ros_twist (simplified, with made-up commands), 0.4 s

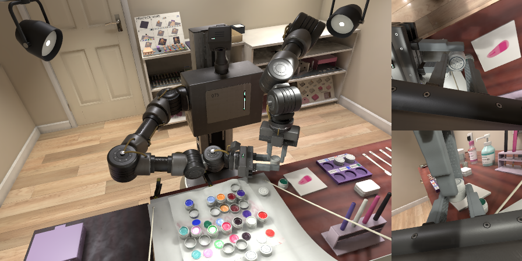R 517 13 61, 45 89 0, 89 -45 -2, 30. L 517 12 89, 0 0 -100, 63 77 0, 30. Base. Camera 1029 -355 623, -81 17 -57, 26 96 -8

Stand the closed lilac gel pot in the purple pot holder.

right_twist: {linear: {x: 0.000, y: 0.000, z: 0.000}, angular: {x: 0.00, y: 0.00, z: 0.00}}
right_gripper: {position: 0.020}
left_twist: {linear: {x: 0.000, y: 0.000, z: -0.001}, angular: {x: 0.00, y: -0.01, z: -1.94}}
left_gripper: {position: 0.001}
cmd_vel: {linear: {x: 0.000, y: 0.000}, angular: {z: 0.000}}
